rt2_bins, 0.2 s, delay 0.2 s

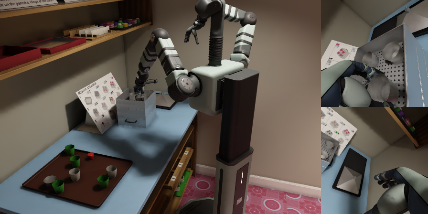R 402 -204 517, -1 0 -100, 100 0 -1, 81, tips 13 -10 103, 18 89 104, 3 90 105, -11 90 102. L 551 102 194, 0 1 -100, -96 28 0, 49, tips 13 -8 104, 20 -71 105, 5 -69 105, -9 -34 54. Base. Camera -771 1059 863, 69 -59 -42, -66 -75 -3

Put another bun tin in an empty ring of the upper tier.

0 128 128 128 128 128 128 0 128 128 128 128 128 128 128 128 128 128 128 128 128 128 128 128 128 128 109 128 128 128 128 128 128 128 128 128 128 128 128 128 128 128
